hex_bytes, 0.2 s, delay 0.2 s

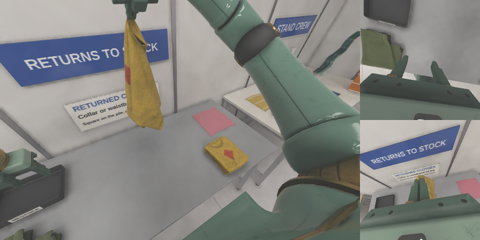R -143 34 503, -41 58 71, 87 0 50, 2. L -447 403 188, -12 97 22, 86 0 50, 60. Base. Head -30 42. Camera 821, 0 67 74, 100 0 0

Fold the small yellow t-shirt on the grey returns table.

800800800800800800FF88008008008008008007538018147FC800800
